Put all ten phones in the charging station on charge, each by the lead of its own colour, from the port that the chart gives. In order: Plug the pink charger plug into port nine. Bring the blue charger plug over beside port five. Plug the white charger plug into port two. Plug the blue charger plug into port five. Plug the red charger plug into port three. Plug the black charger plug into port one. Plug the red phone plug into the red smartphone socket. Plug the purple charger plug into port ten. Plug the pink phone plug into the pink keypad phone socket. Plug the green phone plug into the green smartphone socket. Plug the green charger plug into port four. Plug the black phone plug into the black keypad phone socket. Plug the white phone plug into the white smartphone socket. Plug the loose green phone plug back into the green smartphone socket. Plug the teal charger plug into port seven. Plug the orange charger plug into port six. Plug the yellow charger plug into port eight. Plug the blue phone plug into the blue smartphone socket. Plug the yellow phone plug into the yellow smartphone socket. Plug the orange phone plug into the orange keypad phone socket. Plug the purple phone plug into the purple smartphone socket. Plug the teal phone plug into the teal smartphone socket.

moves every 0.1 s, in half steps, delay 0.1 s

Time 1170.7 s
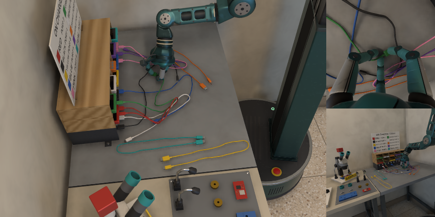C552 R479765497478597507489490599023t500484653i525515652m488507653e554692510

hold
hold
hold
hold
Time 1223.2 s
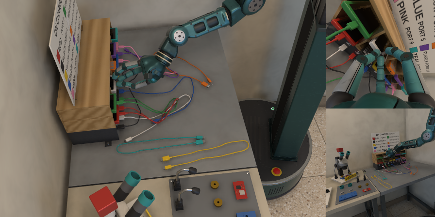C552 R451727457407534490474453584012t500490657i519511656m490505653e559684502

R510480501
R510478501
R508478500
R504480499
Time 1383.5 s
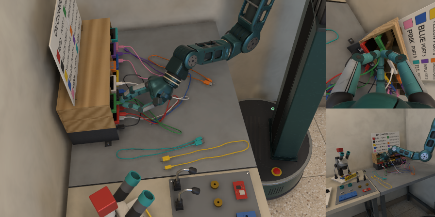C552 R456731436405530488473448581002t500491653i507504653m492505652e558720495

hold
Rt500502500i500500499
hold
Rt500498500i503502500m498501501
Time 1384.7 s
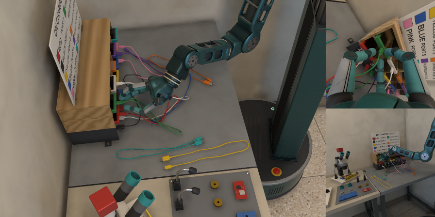C552 R457731436405529488474448581023t500480652i517510652m483510653e559720496

R532494503
R536486504
R526490503
R510496501
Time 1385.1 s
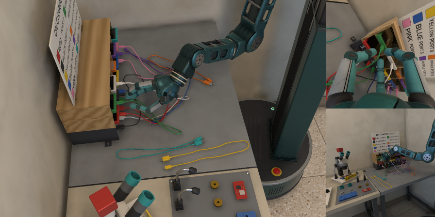C552 R463730437405529488474448581023t500480652i517510652m483510652e563721498

hold
hold
hold
hold
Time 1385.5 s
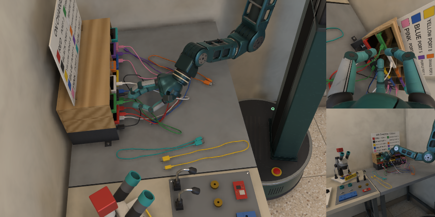C552 R463730437405529488474448581023t500480652i517510652m483510652e564722498

hold
hold
hold
hold
R524492503
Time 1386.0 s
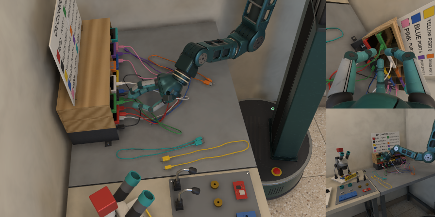C552 R463730437405529488474448581023t500480652i517510652m483510652e563721498

R546484505
R552486500
R543492494
R537494488
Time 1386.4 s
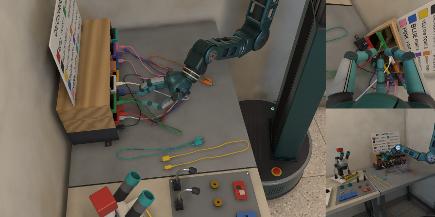C552 R473727437405529488474448581023t500480652i517510652m483510652e569723501

R532496488
R521498493
hold
hold
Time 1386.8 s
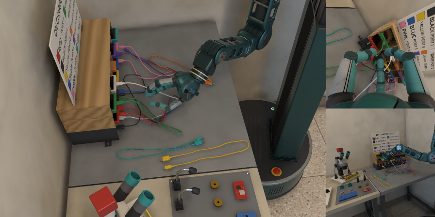C552 R478727435405529488474448581023t500480652i517510652m483510652e571723502

hold
hold
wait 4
R503516503514502502500t500497500i503502500m497502500
R509532507528502504500t500496500i504502500m496502500
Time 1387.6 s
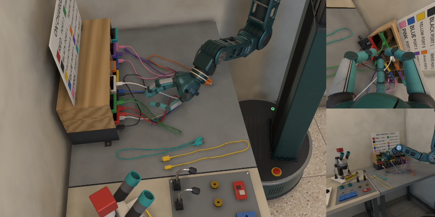C552 R478728436405529489474445580024t500479652i518510652m482510652e571723501

R510540507536504504500
R510540507536504504500
R509540507534504503500
R507538506532504503500
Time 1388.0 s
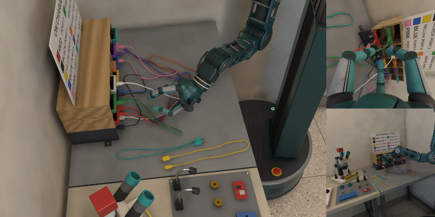C552 R480735437404528498478428566031t500476652i521512652m479512652e571723500

R493526502520502502500
R475516499
R465512498
R464510496
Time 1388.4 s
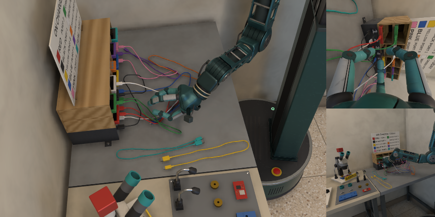C552 R476741438404526502480420557032t500476652i521512652m479512652e568722497

R466510497
R466510497
R469510498
R471510498
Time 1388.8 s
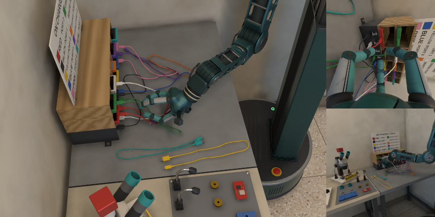C552 R469743437404526502480420557032t500476652i521512652m479512652e565721494

R474508497
R474508497
R474508497
R476506497
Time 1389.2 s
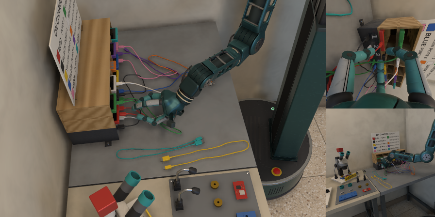C552 R464745436404527502479420557032t500476652i521512652m479512652e561720492

R486504498
hold
R500500500
hold
hold
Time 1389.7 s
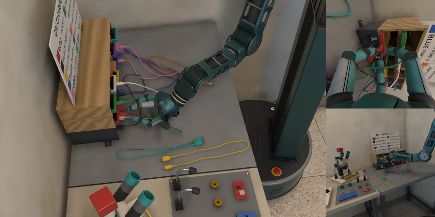C552 R461745436404527502479420557032t500476652i521512652m479512652e560719491

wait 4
R494504498502502501500
R490506497
R487506496
R486506498
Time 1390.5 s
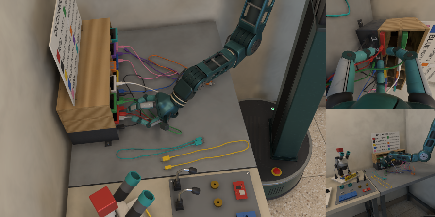C552 R460746436404526503480420556032t500476652i521512652m479512652e558719490

R486506498
R488506499
hold
R498502499
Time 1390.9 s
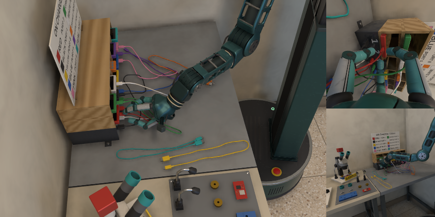C552 R457747435404526503480420556032t500476652i521512652m479512652e557718489

hold
hold
Rt500506502i495497501m505497501
hold
Rt500506502
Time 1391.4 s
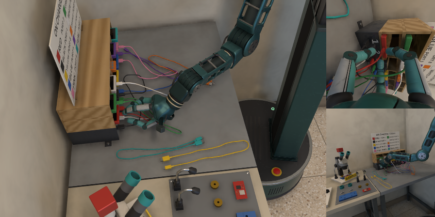C552 R457748435404526503480420556022t500481654i517510653m483510654e557718489

Rt500508500i495497500m505497500
Rt500509499i495497501m506497500
Rt500508498i495497500m506496499
Ri494497499m507496498
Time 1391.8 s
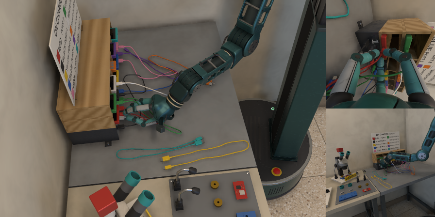C552 R457748435404526503480420556007t500491653i512507654m489506653e557718489

Ri495497499m506496498
Ri493496498
Rt500502499i493496497m507496497
Rt500503499i491495496m509495495
